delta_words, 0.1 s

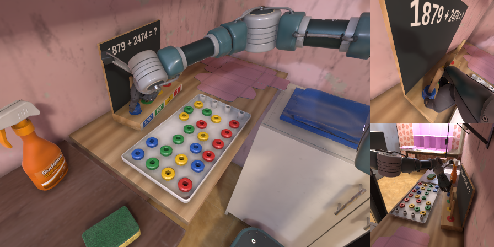R -139 392 543, -37 93 6, 16 0 99, 25, tips 15 20 124, 15 74 125, 6 45 64, -10 42 57, -22 41 52. Camera 457, 4 65 76, 100 -6 0

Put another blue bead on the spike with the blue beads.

R tipaway 0 open 3t500498500i500502500m500500506r500499505l500498505
